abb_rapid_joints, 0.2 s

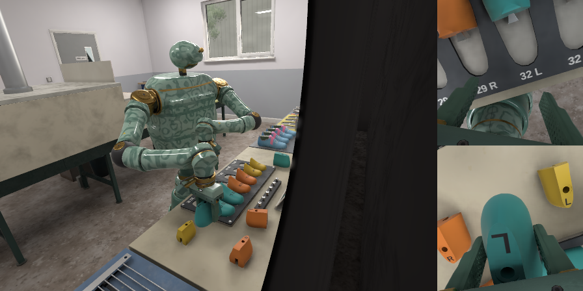R joints 63 44 -57 83 105 -117 -23, 528 -320 131, 0 -1 -100, -100 -5 0, 55. L joints 68 -2 -89 106 106 -122 128, 279 -82 120, 0 0 -100, -34 -94 0, 74. Torso joints 363. Base. Camera 1010 -724 625, -66 65 -37, 72 69 -6
T_ROB_R: MoveAbsJ [62.7,44.4,-56.8,83.0,104.9,-117.1,-23.1], vmax, fine, tool0;
T_ROB_R: g_MoveTo 55.2;
T_ROB_L: MoveAbsJ [67.9,-2.1,-89.5,105.8,105.6,-122.4,128.1], vmax, fine, tool0;
T_ROB_L: g_MoveTo 73.6;
Set_torso [363.4];
Set_base [0.0,0.0,0.0];

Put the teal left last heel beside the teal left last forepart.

T_ROB_R: MoveAbsJ [62.3,45.7,-58.3,88.0,105.9,-117.0,-14.2], vmax, fine, tool0;
T_ROB_R: g_MoveTo 45.4;
T_ROB_L: MoveAbsJ [68.0,1.7,-89.1,108.9,105.7,-122.2,125.5], vmax, fine, tool0;
